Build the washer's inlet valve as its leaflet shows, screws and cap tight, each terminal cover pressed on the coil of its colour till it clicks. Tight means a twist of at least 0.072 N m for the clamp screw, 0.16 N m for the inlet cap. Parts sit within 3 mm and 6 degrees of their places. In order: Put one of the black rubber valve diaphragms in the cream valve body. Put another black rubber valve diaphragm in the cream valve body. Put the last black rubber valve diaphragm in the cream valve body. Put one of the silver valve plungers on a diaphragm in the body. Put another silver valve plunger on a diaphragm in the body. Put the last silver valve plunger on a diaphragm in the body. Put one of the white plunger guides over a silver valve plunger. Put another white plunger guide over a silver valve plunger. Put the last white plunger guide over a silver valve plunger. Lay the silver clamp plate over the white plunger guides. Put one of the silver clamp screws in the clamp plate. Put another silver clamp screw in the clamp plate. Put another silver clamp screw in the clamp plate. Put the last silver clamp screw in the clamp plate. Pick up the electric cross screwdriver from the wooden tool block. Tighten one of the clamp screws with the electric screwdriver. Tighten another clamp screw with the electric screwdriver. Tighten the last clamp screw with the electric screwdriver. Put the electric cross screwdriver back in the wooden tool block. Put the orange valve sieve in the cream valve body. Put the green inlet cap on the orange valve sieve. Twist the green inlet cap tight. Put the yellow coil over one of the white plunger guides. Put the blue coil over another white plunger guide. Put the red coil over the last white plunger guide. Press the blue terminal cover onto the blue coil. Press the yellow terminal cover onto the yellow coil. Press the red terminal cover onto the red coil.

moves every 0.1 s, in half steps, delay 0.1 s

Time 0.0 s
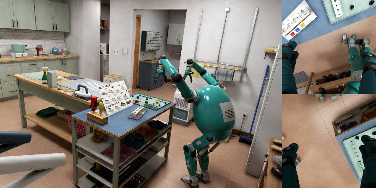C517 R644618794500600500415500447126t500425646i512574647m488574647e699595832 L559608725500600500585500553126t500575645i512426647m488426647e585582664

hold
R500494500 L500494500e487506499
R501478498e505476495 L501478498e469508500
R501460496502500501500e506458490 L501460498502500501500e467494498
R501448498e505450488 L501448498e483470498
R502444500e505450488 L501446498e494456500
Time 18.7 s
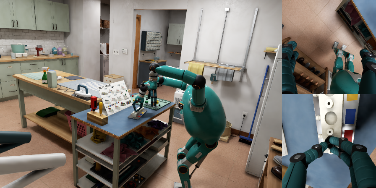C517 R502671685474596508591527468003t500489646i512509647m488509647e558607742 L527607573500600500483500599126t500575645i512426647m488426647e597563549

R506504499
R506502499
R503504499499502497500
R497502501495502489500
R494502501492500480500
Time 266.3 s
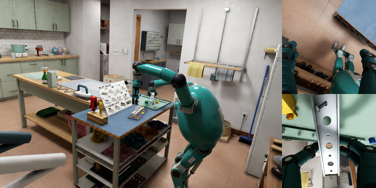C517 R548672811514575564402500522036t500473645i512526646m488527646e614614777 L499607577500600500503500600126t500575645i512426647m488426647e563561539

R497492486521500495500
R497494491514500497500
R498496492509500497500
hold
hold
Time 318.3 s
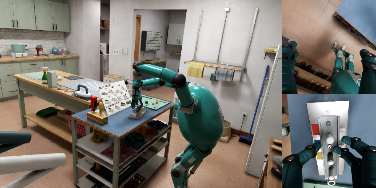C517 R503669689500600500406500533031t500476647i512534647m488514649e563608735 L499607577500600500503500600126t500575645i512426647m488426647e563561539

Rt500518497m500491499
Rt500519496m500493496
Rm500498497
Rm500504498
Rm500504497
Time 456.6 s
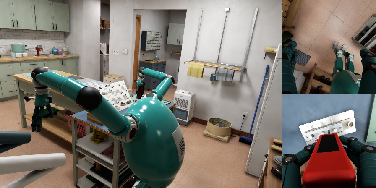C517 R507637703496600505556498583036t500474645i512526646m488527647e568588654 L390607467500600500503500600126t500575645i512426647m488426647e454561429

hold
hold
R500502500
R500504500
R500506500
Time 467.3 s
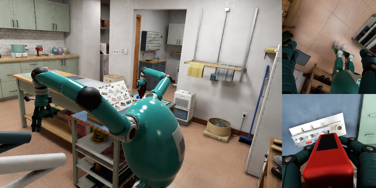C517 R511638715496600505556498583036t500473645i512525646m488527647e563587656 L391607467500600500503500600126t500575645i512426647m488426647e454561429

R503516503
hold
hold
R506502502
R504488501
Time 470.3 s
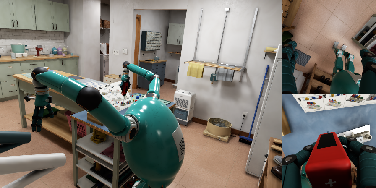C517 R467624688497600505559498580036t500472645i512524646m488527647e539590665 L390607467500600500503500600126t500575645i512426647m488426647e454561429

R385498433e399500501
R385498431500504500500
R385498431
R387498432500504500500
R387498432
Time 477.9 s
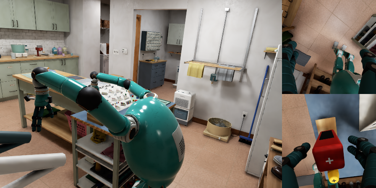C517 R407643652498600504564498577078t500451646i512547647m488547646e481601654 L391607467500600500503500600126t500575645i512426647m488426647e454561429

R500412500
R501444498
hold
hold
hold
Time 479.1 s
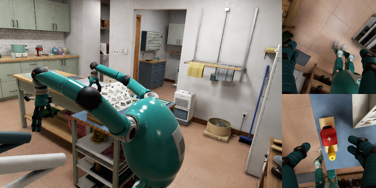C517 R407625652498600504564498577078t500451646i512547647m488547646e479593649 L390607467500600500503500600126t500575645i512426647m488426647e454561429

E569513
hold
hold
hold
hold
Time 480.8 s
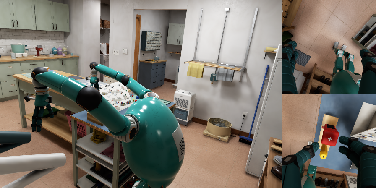C517 R407625652500600500528500596038t500472645i512528647m488528646e478592648 L390607467500600500504500600126t500575645i512426647m488426647e454561429

Rt500515495i500488497m500489497 B498494501
Rt500503500i500498500m500498500 B498490502
Rt500508498i500493499m500493499 B497487503
Rt500492503i500504502m500504502 B496483503
B494479503
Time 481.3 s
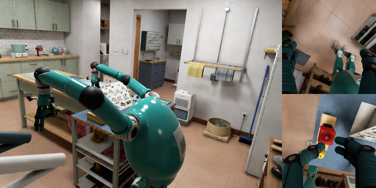C517 R409625655500600500528500596019t500483643i512519645m488519645e479592651 L393607469500600500503500600126t500575645i512426647m488426647e457561432

B493476504
B493474505
B493471505
B492468505
B491466506
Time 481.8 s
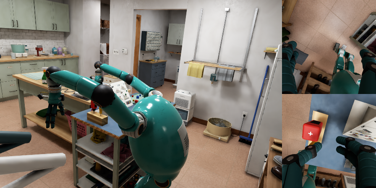C517 R414625663500600500527500596029t500476645i512523647m488523646e486592661 L401607477500600500502500600126t500575645i512426647m488426647e466561442

B490465506
B490463506
B490462507
B490461507
B490461507
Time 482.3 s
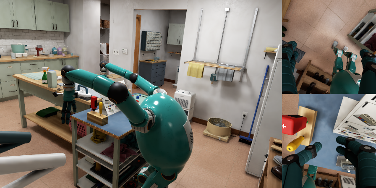C517 R424625677500600500524500597029t500476645i512523647m488523646e494592677 L415607491500600500499500600126t500575645i512426647m488426647e480561457

B490461507
B490462507
B490462506
B490463506
B491465506
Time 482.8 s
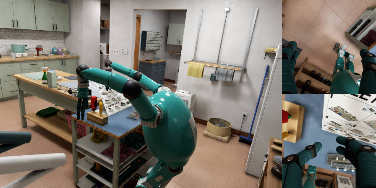C517 R433625692500600500522500598029t500476645i512523647m488523646e503592693 L429607506500600500497500600126t500575645i512426647m488426647e495561473

B491467506
B492470505
B493472505
B493475505
B494478504
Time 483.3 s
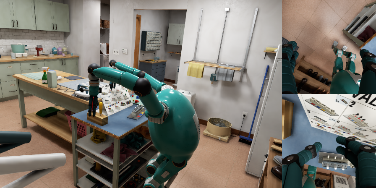C517 R440625705500600500520500598029t500476645i512523647m488523646e511592707 L440607519500600500494500600126t500575645i512426647m488426647e507561487

B495481503
B496484503
B497488502
B498492501
B499496501
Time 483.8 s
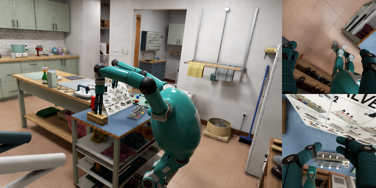C517 R444625712500600500518500598029t500476645i512523647m488523646e515592715 L447607526500600500493500600126t500575645i512426647m488426647e514561495

B499498501
B498496501
B497493501
B496489502
B494484503
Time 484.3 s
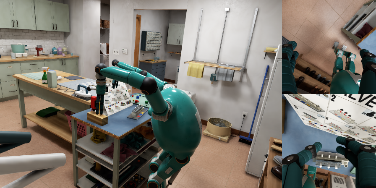C517 R445625713500600500518500598029t500476645i512523647m488523646e516592717 L448607527500600500493500600126t500575645i512426647m488426647e515561497

B493480504
B491478504
B490475505
B489472506
B489469507
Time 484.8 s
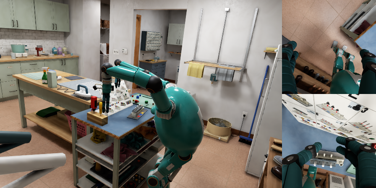C517 R450625721500600500517500599029t500476645i512523647m488523646e521592725 L456607535500600500491500600126t500575645i512426647m488426647e524561505

B488467507
B487465507
B486463507
B485462508
B485461508
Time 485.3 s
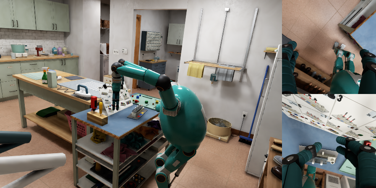C517 R459625733500600500514500599029t500476645i512523647m488523646e529592740 L469607547500600500489500599126t500575645i512426647m488426647e538561520

B485461508
B485461508
B485462508
B486463507
B487464507
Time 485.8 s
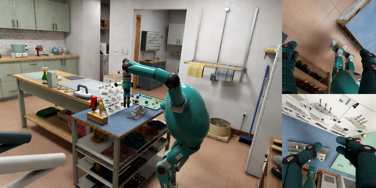C517 R468625748500600500511500599029t500476645i512523647m488523646e539592756 L485607562500600500486500599126t500575645i512426647m488426647e554561536

B487465507
B487467507
B488470506
B490472506
B491475505
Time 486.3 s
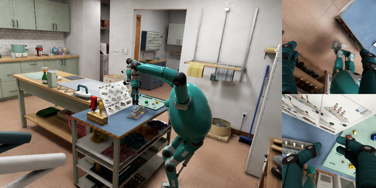C517 R477625761500600500509500600029t500476645i512523647m488523646e546592771 L498607576500600500483500599126t500575645i512426647m488426647e567561552

B492479504
B493482504
B494486503
B496489502
B497493501
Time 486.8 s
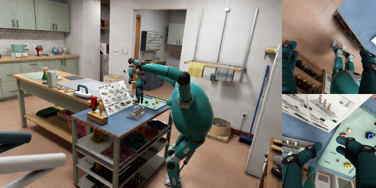C517 R481625769500600500507500600029t500476645i512523647m488523646e551592780 L505607584500600500482500598126t500575645i512426647m488426647e575561561

hold
hold
hold
hold
hold
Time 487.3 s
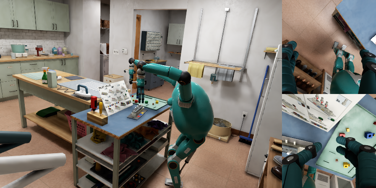C517 R482625769500600500507500600029t500476645i512523647m488523646e551592781 L506607585500600500482500598126t500575645i512426647m488426647e576561563

R528506505e527496531
R559514505e553498560
R584534509e572510576
R598552510e585520580
R606562512e594518575
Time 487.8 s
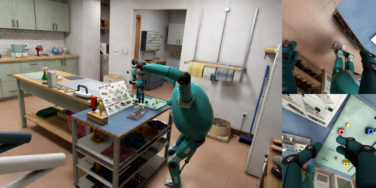C517 R492629771499600501507499600029t500476645i512523647m488523646e561593792 L506607585500600500482500598126t500575645i512426647m488426647e576561563

R608566511e600514565
R608564511
R608566511
R608566511
R605562511499502498500
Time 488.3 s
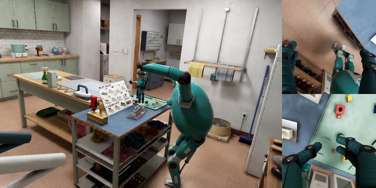C517 R521646774499600501507499600029t500476645i512523647m488523646e588596809 L506607585500600500482500598126t500575645i512426647m488426647e576561563

R598558510
R588554509
R572550509
R555548507
R533546504
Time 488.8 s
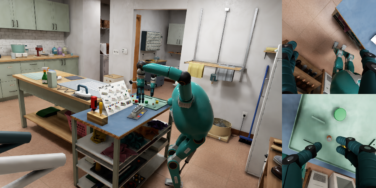C517 R546662777499600501508499600029t500476645i512523647m488523646e612592812 L506607585500600500482500598126t500575645i512426647m488426647e576561563

R515540503
R505524501
hold
hold
hold
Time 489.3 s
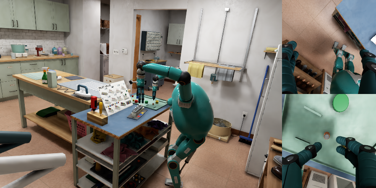C517 R551670778500600500507500600029t500476645i512523647m488523646e615592812 L506607585500600500482500598126t500575645i512426647m488426647e576561563

hold
hold
R499502498
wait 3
R493520495
R488540491
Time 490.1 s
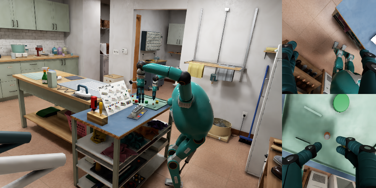C517 R550670778500600500508500600029t500476645i512523647m488523646e614592812 L506607585500600500482500598126t500575645i512426647m488426647e576561563

R489550493
R494546497498500501500
R499540498
R500530500
R500516500
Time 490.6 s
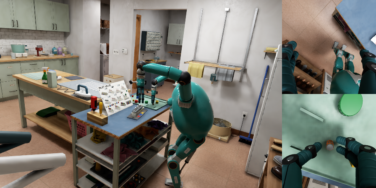C517 R548682776500600499508501600029t500476645i512523647m488523646e609597813 L506607585500600500482500598126t500575645i512426647m488426647e576561563

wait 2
R500500500
Rt500509500i500491500m500492500
Rt500511500i500489500m500488500
hold
Rm500494500
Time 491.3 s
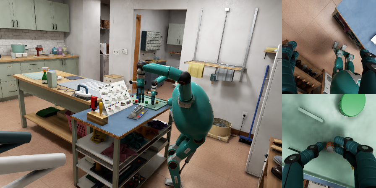C517 R548683776499600499508501600021t500481645i512519647m488519647e608598813 L506607585500600500482500598126t500575645i512426647m488426647e576561563

Rt500504500m500495500
Rt500506500m500493499
Rt500508499m500490497
Rt500509498m500488496
Rt500509496m500486494
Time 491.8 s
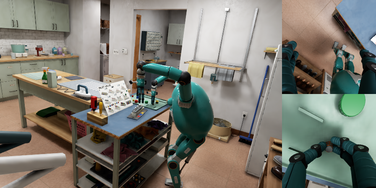C517 R548683776499600499507501600009t500487647i512512647m488514648e608598813 L506607585500600500482500598126t500575645i512426647m488426647e576561563

Rt500509494m500485493
hold
hold
hold
R498474497500496500500
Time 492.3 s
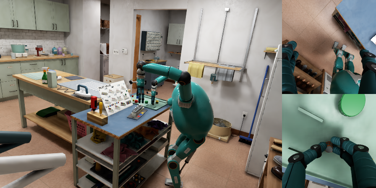C517 R548683776500600499508501600008t500487645i512512647m488513647e608598813 L506607585500600500482500598126t500575645i512426647m488426647e576561563

R493450488500490500500
R474442459500472500500
R455448429500452500500
R440456408502434499500e395528487
R433460400502424499500e380524477
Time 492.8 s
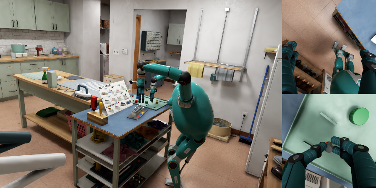C517 R543672768499600499487500599008t500487645i512512647m488513647e602598813 L506607585500600500482500598126t500575645i512426647m488426647e576561563

R433462396500420500500
R436464396500422500500
R439464403500428500500
R443468413500436500500
R450476425500448500500
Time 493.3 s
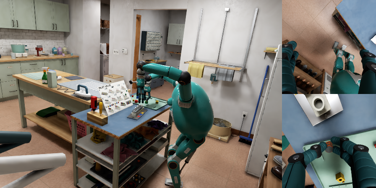C517 R526662741500600500426500567008t500487645i512512647m488513647e570604802 L506607585500600500482500598126t500575645i512426647m488426647e576561563

R459486436500460500500
R472506456498472501500
R483520475498482501500
R494518490
R498506497501498502500
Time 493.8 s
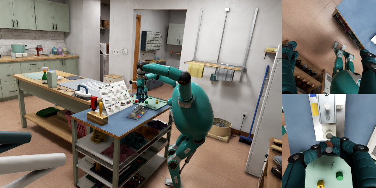C517 R517661726500600500407500538008t500487645i512512647m488513647e556607790 L506607585500600500482500598126t500575645i512426647m488426647e576561563

hold
R500500500
R501502502
R503510501
R505518501498500501500
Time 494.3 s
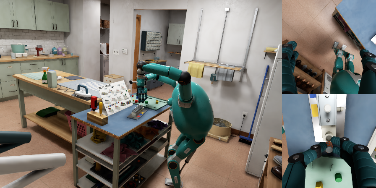C517 R516662725499600500407499537008t500487645i512512647m488513647e555607790 L506607585500600500482500598126t500575645i512426647m488426647e576561563

R503522501
R501518502
R500510500
hold
hold
